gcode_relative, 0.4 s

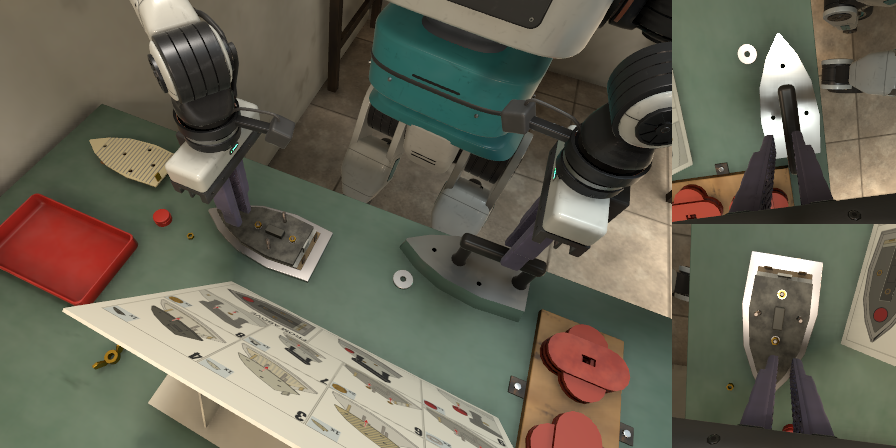R 455 -161 73, 0 -1 -100, 99 13 0, 15. L 327 211 121, 0 0 -100, -99 -14 0, 21. Base. Camera 666 118 580, -46 -24 -86, -52 85 4

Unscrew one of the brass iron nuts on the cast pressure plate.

T1 G91 G1 X-14.3 Y14.6 Z-11.9
